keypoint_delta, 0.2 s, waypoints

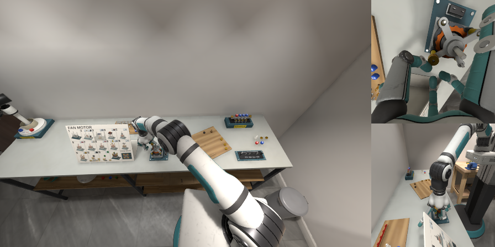R -276 855 512, 1 100 0, -61 0 -80, 23, tips 0 -17 130, 113 -36 129, 12 17 133, -12 17 132, -113 -36 129. Base. Camera 1808, 0 76 65, 100 0 0

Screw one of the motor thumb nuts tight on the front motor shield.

R509500502506500499490500501t500497502i500500500m500499499r500500500l500500500 B500500499
